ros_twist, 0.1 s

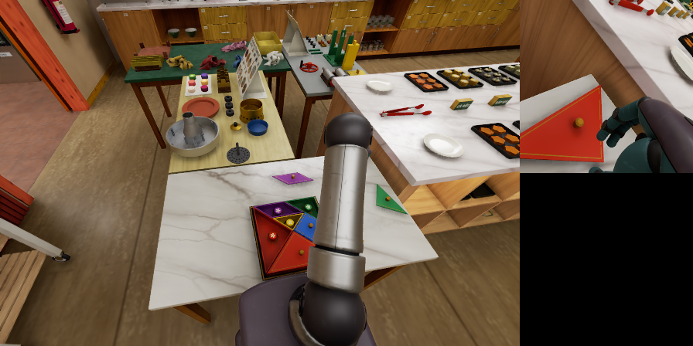R 632 -391 105, 0 0 -100, 40 -92 0, 31, tips 15 24 124, 23 69 126, 6 70 125, -10 41 66, -21 39 60. Base. Camera 19 140 825, 64 -10 -76, -16 -99 0

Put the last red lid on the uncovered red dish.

twist: {linear: {x: 0.113, y: -0.113, z: -0.119}, angular: {x: 0.00, y: 0.00, z: 0.25}}
gripper: {position: 0.031}
thumb: {thumb_x: 0.000, thumb_y: 0.000, thumb_z: 0.000}
index: {index_x: 0.000, index_y: 0.000, index_z: 0.000}
middle: {middle_x: 0.000, middle_y: 0.000, middle_z: 0.000}
ring: {ring_x: 0.000, ring_y: 0.000, ring_z: 0.000}
little: {little_x: 0.000, little_y: 0.000, little_z: 0.000}
cmd_vel: {linear: {x: 0.000, y: 0.000}, angular: {z: 0.00}}
